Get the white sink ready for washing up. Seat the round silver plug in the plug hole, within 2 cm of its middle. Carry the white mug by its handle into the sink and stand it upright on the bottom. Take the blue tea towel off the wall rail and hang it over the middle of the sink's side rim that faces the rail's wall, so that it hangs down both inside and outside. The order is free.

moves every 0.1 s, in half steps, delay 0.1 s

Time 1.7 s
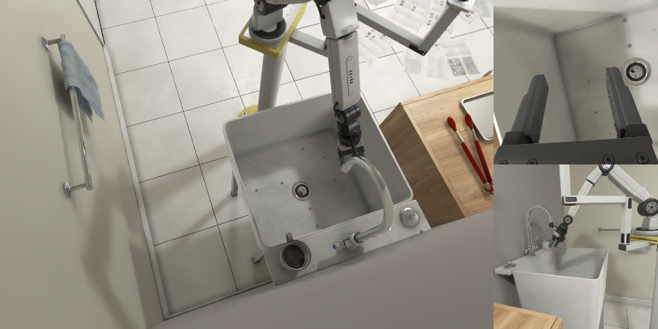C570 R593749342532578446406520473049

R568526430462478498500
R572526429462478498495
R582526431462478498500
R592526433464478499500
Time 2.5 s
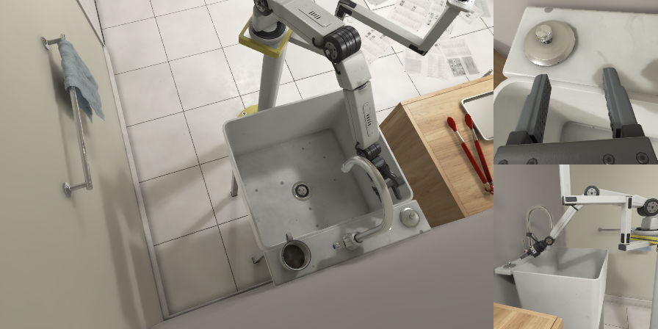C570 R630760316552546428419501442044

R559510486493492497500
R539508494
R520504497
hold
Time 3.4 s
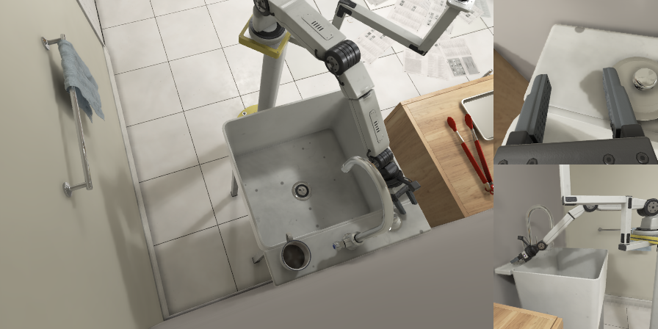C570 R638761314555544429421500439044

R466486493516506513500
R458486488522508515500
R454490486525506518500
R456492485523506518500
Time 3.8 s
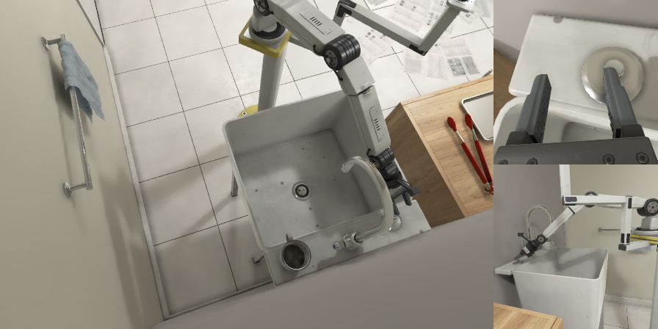C570 R630758312546560435418500442044

R465496486520506514500
R475498488513504510500
R485500494509502505500
R494500498
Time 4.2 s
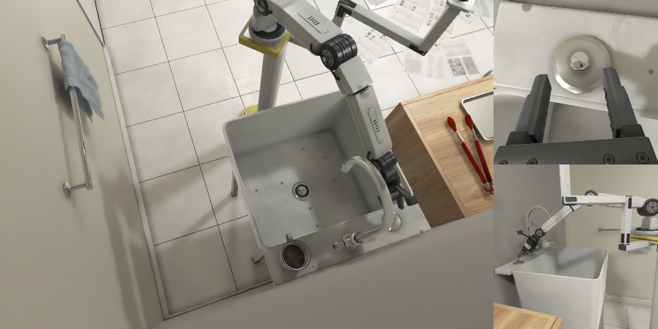C570 R624758310539571441417500445044

hold
R500500500
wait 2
R505508493502500501500
R508518486502500501495
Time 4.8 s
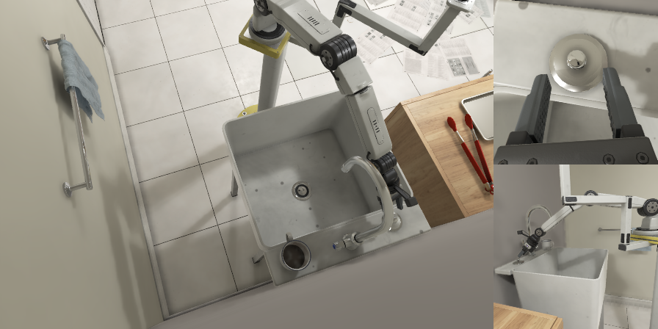C570 R624758309539571441417500445044

R512528481
R516534474502500501496
R516532476
R511524483
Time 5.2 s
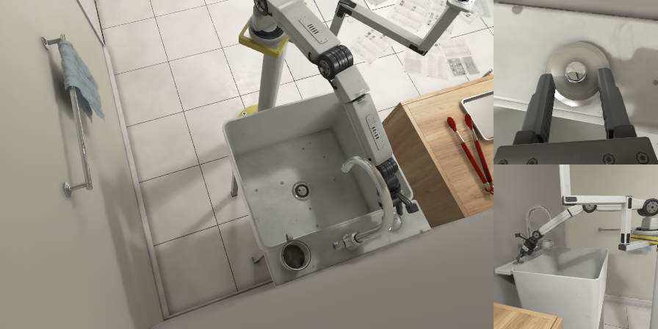C570 R627764305539572442417500445036

R506512490
hold
hold
R500500500500500500464
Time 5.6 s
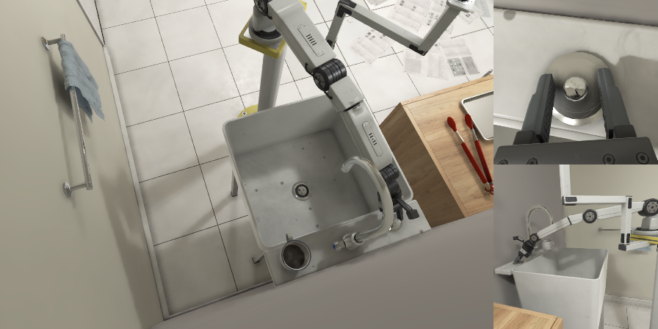C570 R628766303539572442417500445036

hold
hold
hold
hold
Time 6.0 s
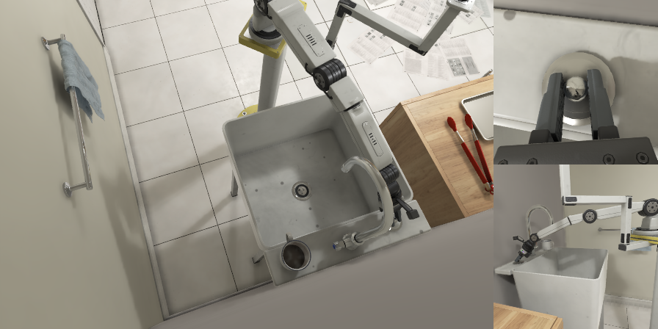C570 R628766303539572442417500445019

hold
R499492502
R497484503
R496472505
R495468507
R498470506
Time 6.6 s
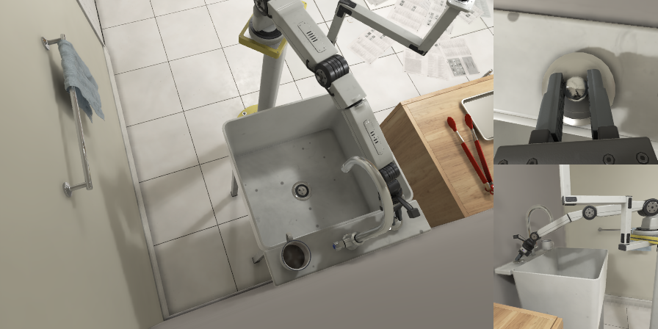C570 R627762304539572442417500445019

R499480504
R499490502
hold
hold
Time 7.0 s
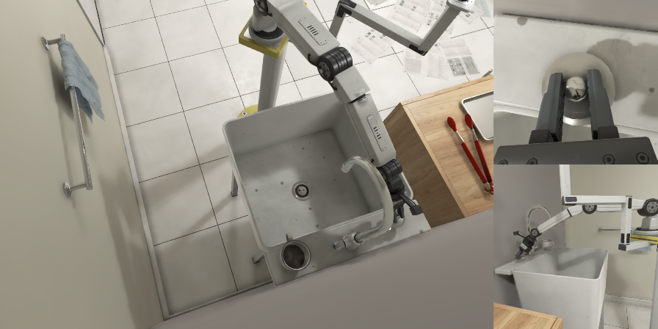C570 R627759305539572442417500445019

R493500508
R483500517500502500500
R470500527
R462502537
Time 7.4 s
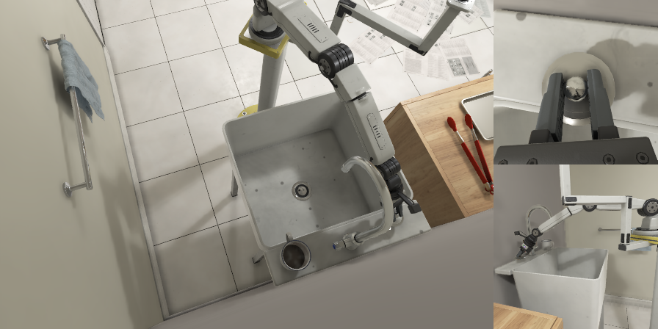C570 R624759307538572442416500445019

R452506546500502500500
R443512553500504500500
R438516560
R430528565502504501500
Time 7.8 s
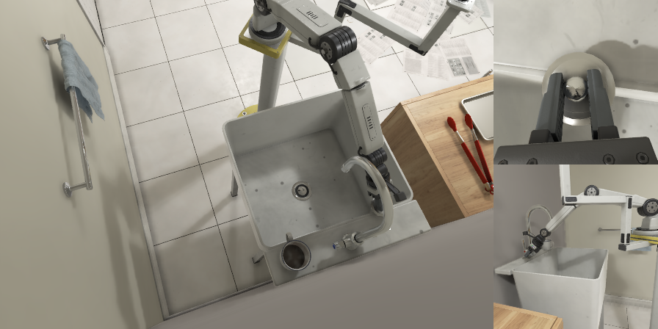C570 R614760317537572441415500447019

R421544570502506501500
R419564570500506500500
R423580565500506500500
R432594555502506501500
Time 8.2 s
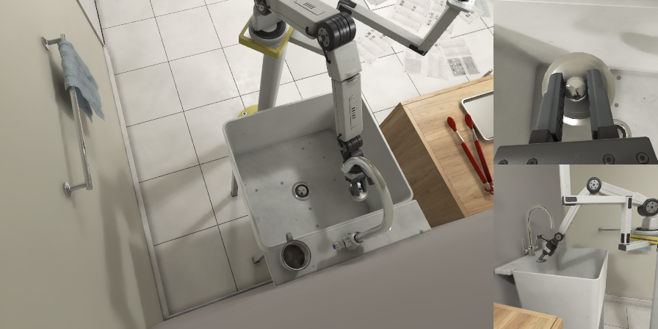C570 R598771331535572439413500450019

R440602545502506501500
R445608537500506500500
R450612534500506500500
R451614532499506502500
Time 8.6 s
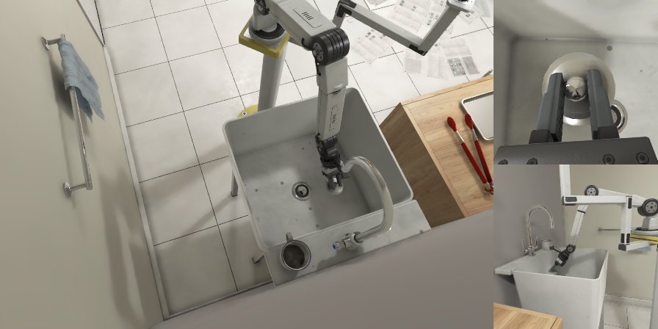C570 R585793341532572438411500454019

R449612532499506502500
R454608529500506500500
R460602525500506500500
R469594520500506500500
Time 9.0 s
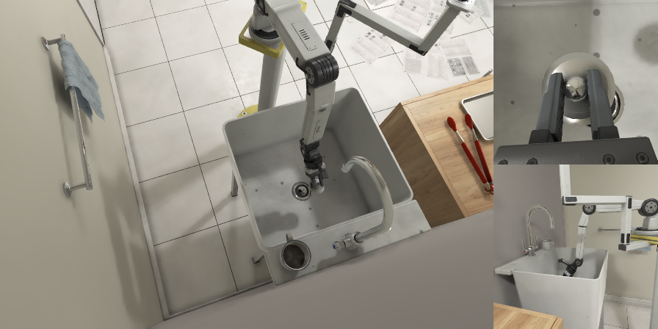C570 R575816347529572437409500458019

R476588517
R485582511
R491576507500502500500
R495558502
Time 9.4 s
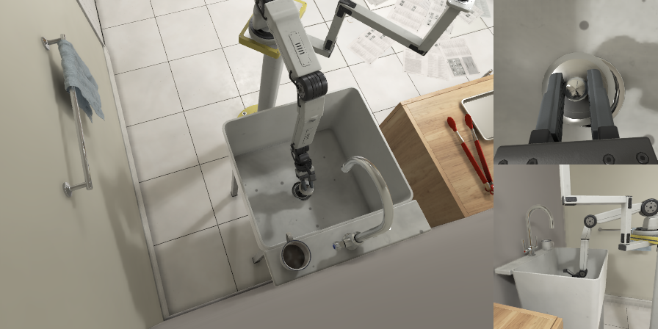C570 R571835350528572436408500460019

R497538501
R500520500
R499508502
hold
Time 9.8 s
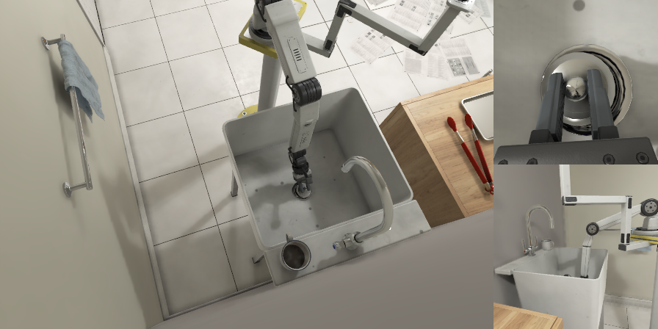C570 R570842350527572436408500461019

hold
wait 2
R497500497
R493502495
R493506497
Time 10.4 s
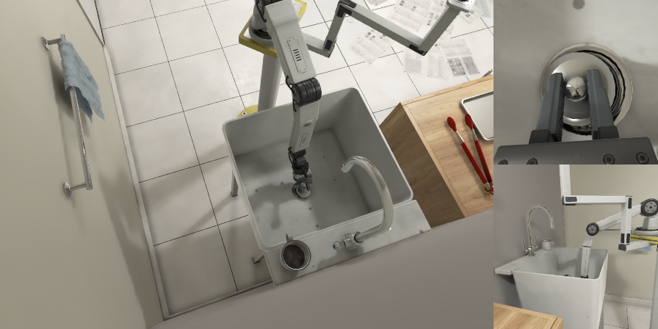C570 R570842350527572436408500461019

R494508500
R497510501
R500512500
R500512500
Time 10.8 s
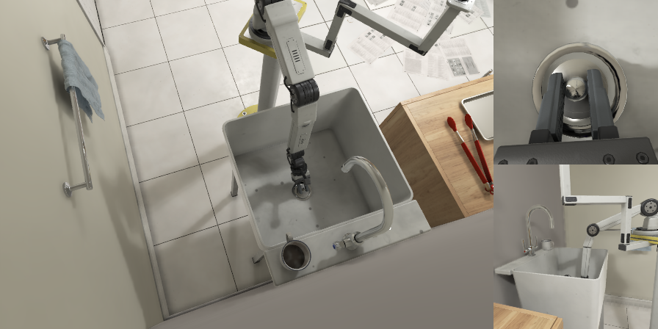C570 R569844350527572436408500461019

R500500500
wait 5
R500500500500500500517
hold
hold
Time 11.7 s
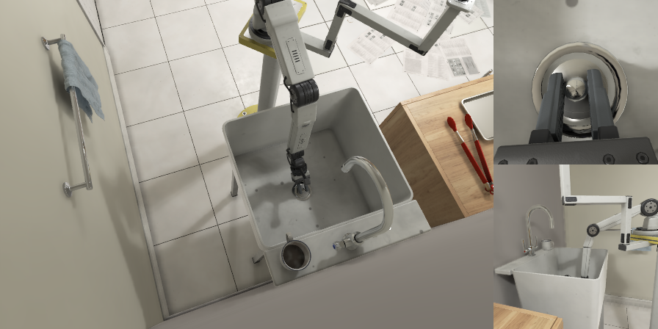C570 R569844350527572436408500461034

hold
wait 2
R499490504
R496478509
R490456513
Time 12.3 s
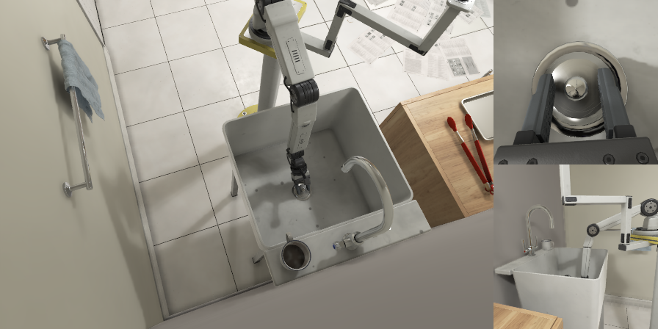C570 R568842350527572436408500461036

R484436513502502501500
R476420495504506501500
R470410473504510501500
R464402454504512501500
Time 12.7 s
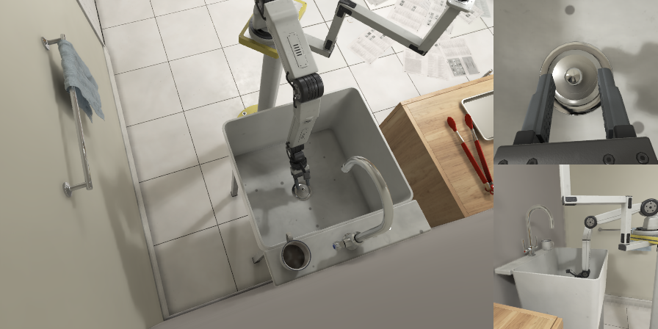C570 R564828351525573436407500463036

R461398444506512502503
R458396441506512502500
R458396441506514502500
R460396442507514503500
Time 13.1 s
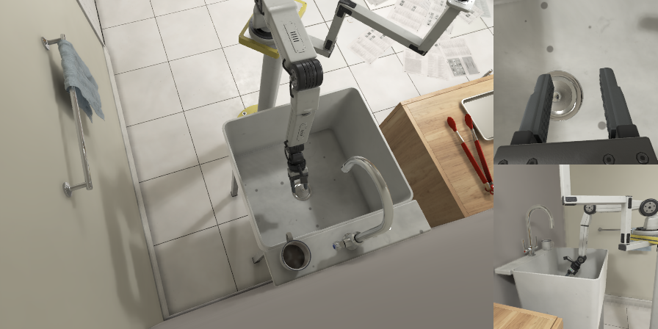C570 R555803338517576437404500473039

R461396440508512501500
R459396439506512500500
R459398439504512501503
R463400436504510501500
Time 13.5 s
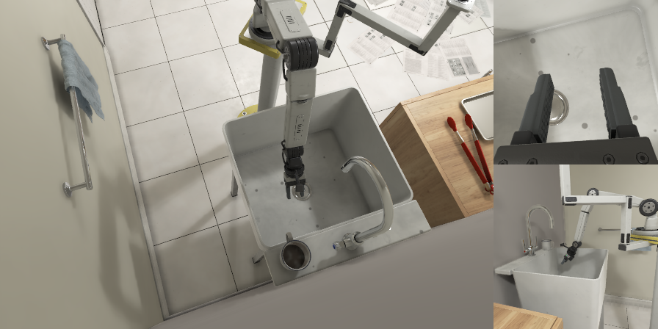C570 R548784327512579440402500481040

R463402430504510501500
R465410429502508501500
R469420430502506501500
R476438439500504500500
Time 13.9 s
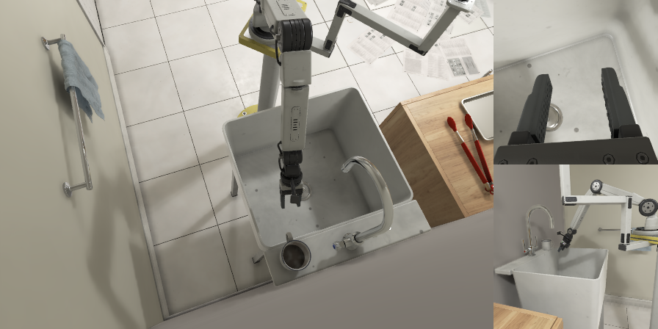C570 R540764312508580441401500487042

R481454450
R486466458498496499500
R490472464498488499500
R493478467498482499500
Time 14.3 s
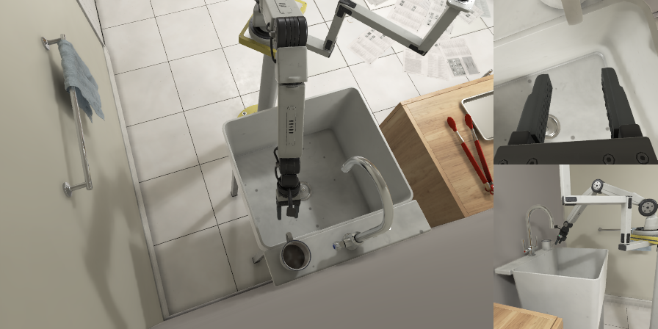C570 R536754302508580441401500486042

R496482471498476499500
R497484473497474501500
R498488478497478501500
R500490483498482499500
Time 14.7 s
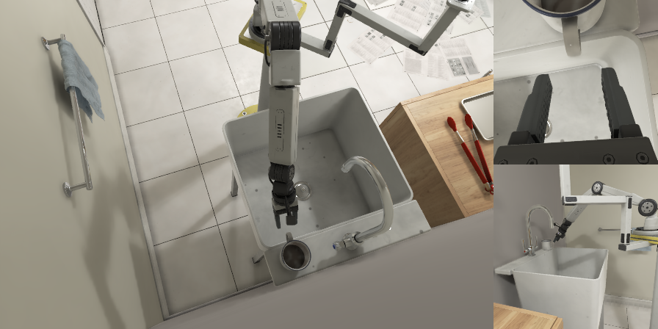C570 R536751296518579442405500470042

R499492487498486499500
R499496491500492500500
hold
hold
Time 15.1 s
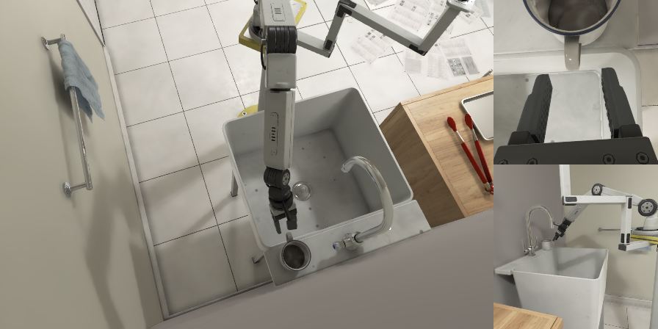C570 R536749293523579443407500462042

hold
R501504496500502500500
R504510491500506500496
R508522484500512500500
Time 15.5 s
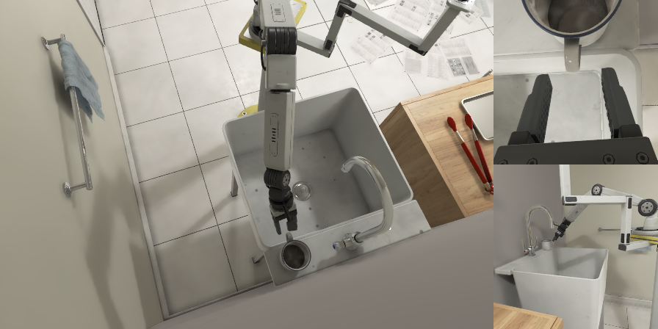C570 R536750293522579443407500464041

R513532477500516500494
R514538475500514500500
R512538475500508500500
R508530479500504500500
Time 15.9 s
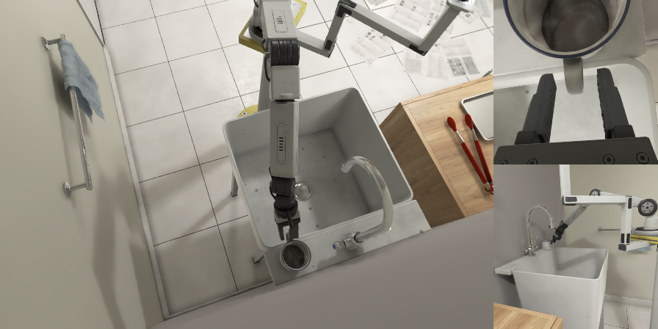C570 R538758288517579441404500473035

R505518487
R503508493
hold
hold
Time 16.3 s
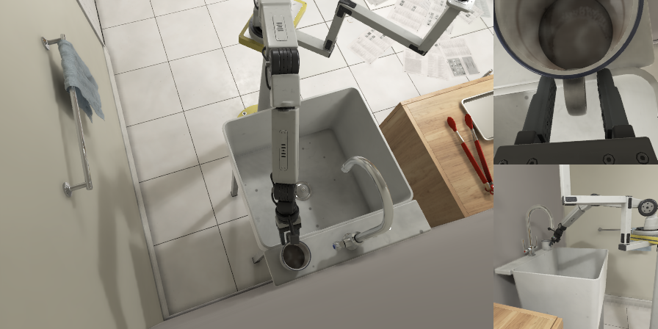C570 R539760286516579441404500473035

R498498499500500500465
hold
hold
hold
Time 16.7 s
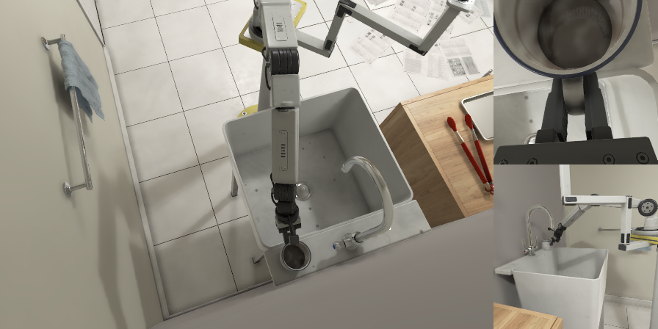C570 R539760286516579441404500473013

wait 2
R501492503
R500484506
R497470507
R496466509
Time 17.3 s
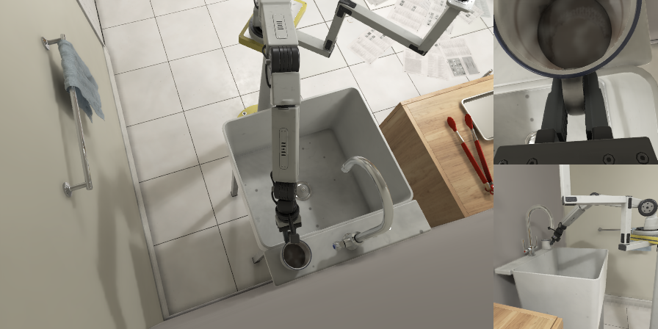C570 R539757287516579441404500473013

R497466507
R498478506
R499490504
hold
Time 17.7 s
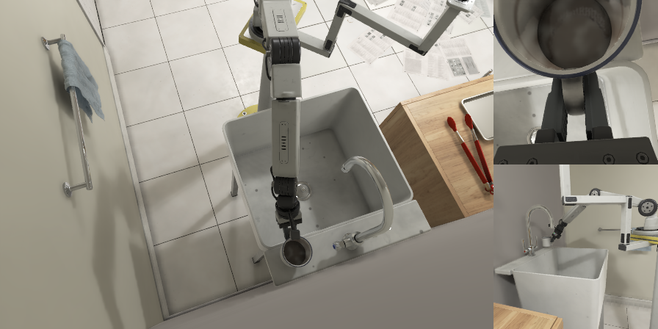C570 R538752288516579441404500473013

hold
hold
R500498511498502499500
R500498523498506499500
R502498539500514500500
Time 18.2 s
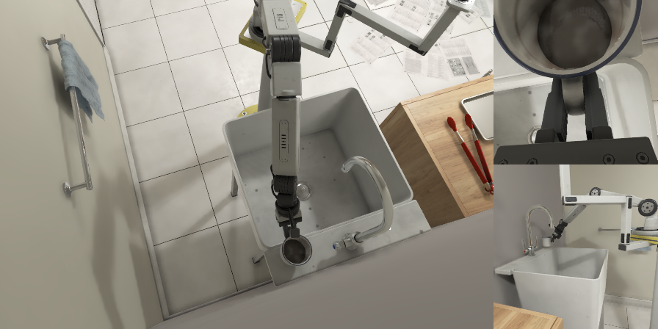C570 R538752290515579440403500475013

R502500555500518500500
R503498559500516500500
R501500558500512500500
R502502561500508500500
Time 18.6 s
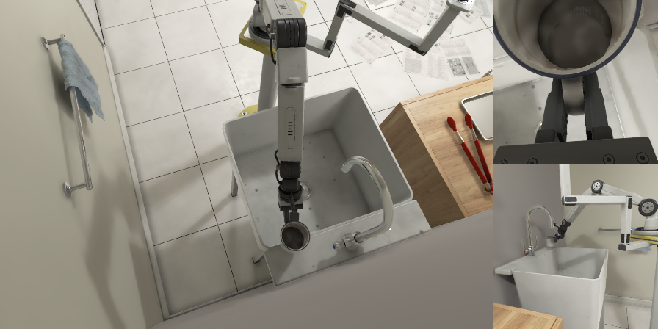C570 R539752302508579439401500487013

R505510581
R509522600500498500500
R511544599500496500500
R513566582500496500500
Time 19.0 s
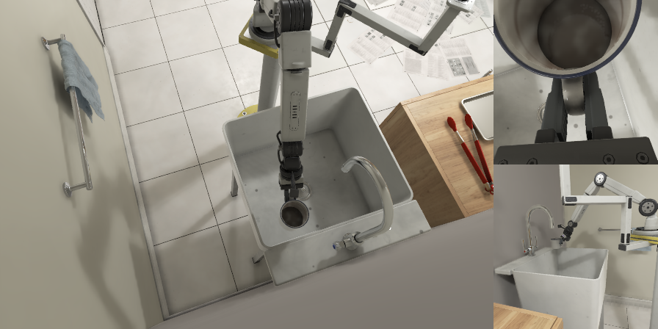C570 R540759323509579439401500486013

R514592559500496500500
R515610538500494500500
R515618521
R516618513500496500500
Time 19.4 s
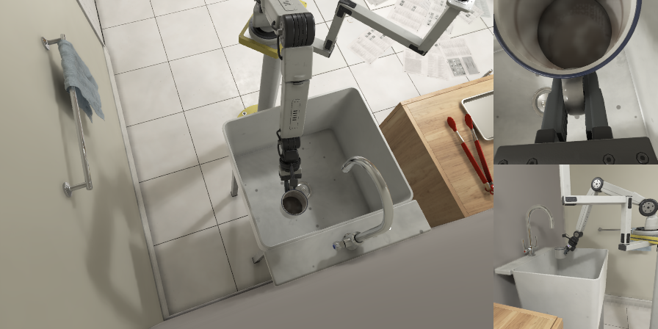C570 R543779330510579439401500484013

R516618508500496500500
R516618508500496500500
R514616508
R512610507500496500500
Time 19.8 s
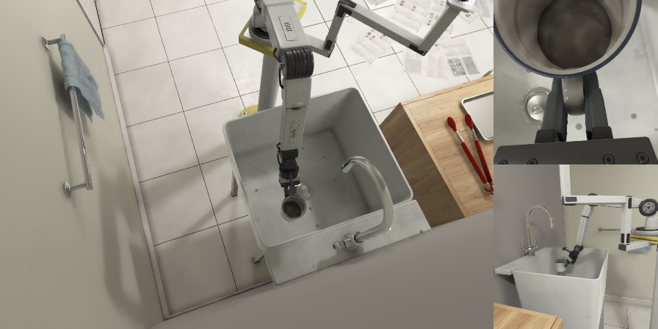C570 R547804332512579440402500481013

R510602506
R509594505
R507588505
R503580503
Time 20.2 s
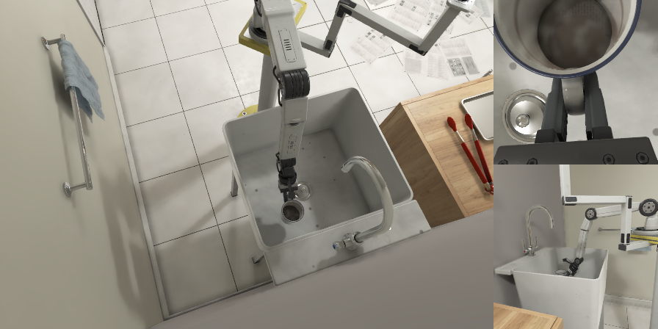C570 R549825333513579440402500480013

R502564501
R500548500
R500534500
R499522502
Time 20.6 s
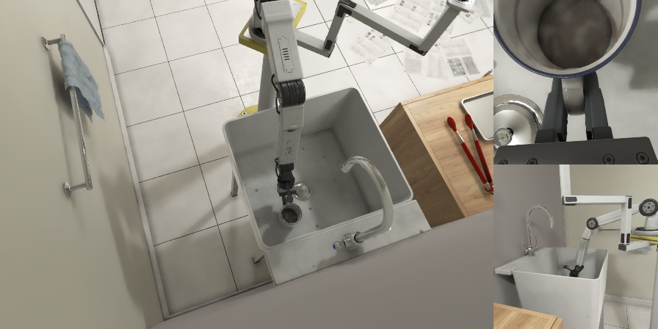C570 R549837333513579440402500480013

R500510500
hold
hold
R499500502500498500523
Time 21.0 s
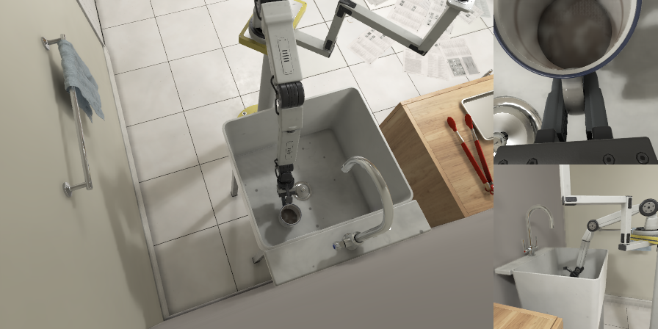C570 R549838333513579440402500480013

R499502502
hold
hold
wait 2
R499492504
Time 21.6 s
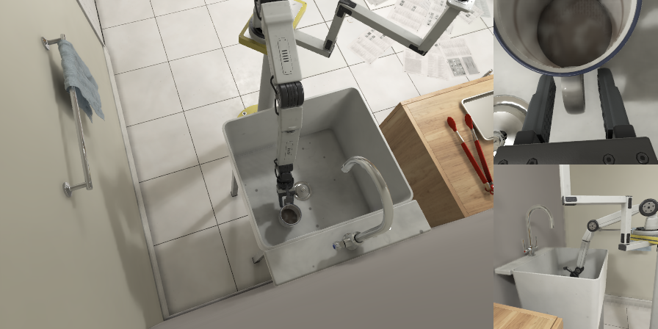C570 R549838333513579440402500479036

R498480510
R495460519
R492444527500502500500
R486422525
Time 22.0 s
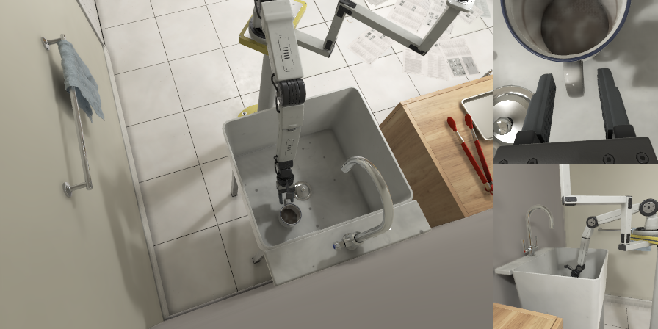C570 R547830337513579440402500479036

R482406519500504500500
R477390510500504500500
R474380507500506500500
R470374506500506500500
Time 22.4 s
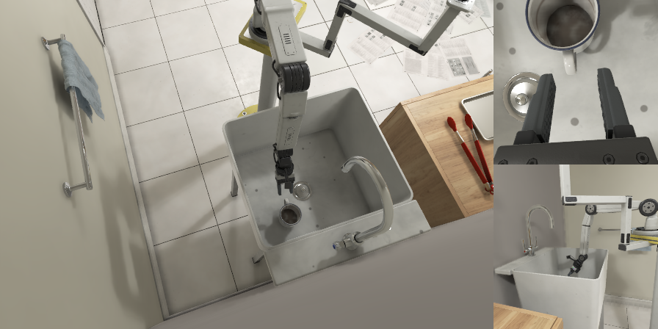C570 R543808340511579439402500482036

R468374505500506500500
R460378508500508500500
R450382513502512501500
R436390516502516501500
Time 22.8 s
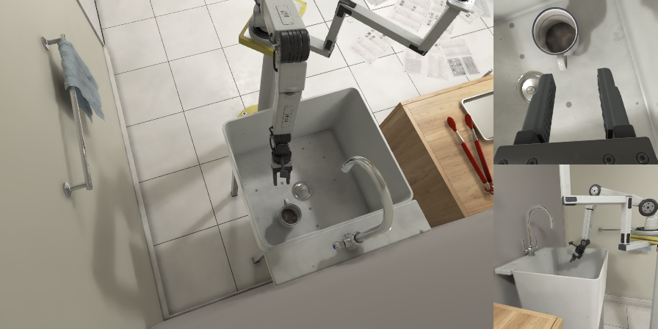C570 R534781342507579439401500489036

R423400522502518501500
R408414527504522500500
R396426531504524500500
R386440533504528500500
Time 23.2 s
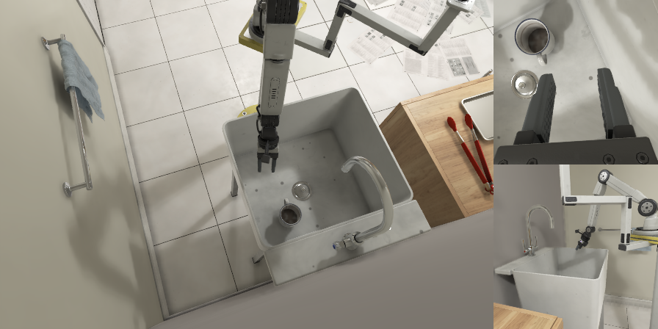C570 R516762348498580441400500504036

R381452536504530500500
R378462539504532500500
R377468540504532500500
R376472544504532500500
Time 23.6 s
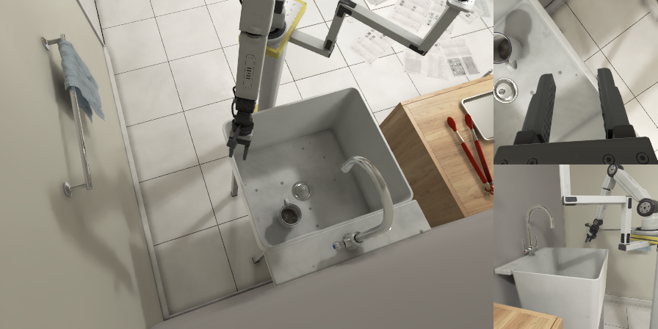C570 R490753356486582445403501526036

R377474547504534500504
R378474549502534501500
R379472552502534501503
R380472556502532501500
